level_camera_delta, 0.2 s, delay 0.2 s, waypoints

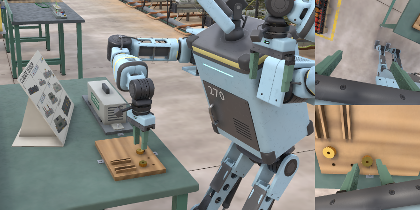R -36 697 1402, 0 100 0, -59 0 81, 39. L 311 352 1109, 0 100 0, -51 0 86, 110. Base. Camera 754, 1 36 93, 100 -4 0

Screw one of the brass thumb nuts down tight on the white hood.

R500523499499500500500 L500500500500500500500 B500500500
